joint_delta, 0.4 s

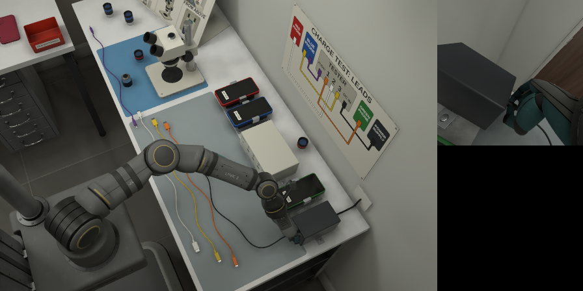R joints -25 89 -60 65 32 39 92, 603 -177 34, 25 -5 -97, -10 -99 3, 0, tips 12 34 88, 15 50 91, 5 38 52. Torso joints 586. Base. Camera 221 -449 1300, 22 45 -87, 90 -43 0

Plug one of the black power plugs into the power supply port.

R496495503508500492493500t501497500i500501500m500500500 B500500500
